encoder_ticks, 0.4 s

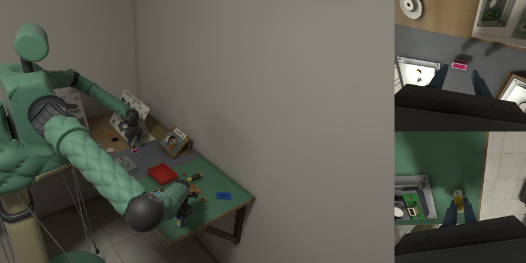R joints 42 79 -81 117 -118 61 34, 507 -490 36, 0 0 -100, 18 -98 0, 16. L joints 65 54 -96 114 -116 72 152, 625 242 74, 0 0 -100, 100 -5 0, 56. Torso joints 876. Base. Camera -128 -1397 1177, 54 68 -49, 80 -60 4
2531,2946,1125,3378,707,2740,2436,16,2787,2658,952,3341,733,2868,3775,56,876,0,0,2048

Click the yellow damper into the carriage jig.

2565,2989,1169,3452,756,2808,2446,0,2787,2658,952,3341,733,2868,3775,56,876,0,0,2048
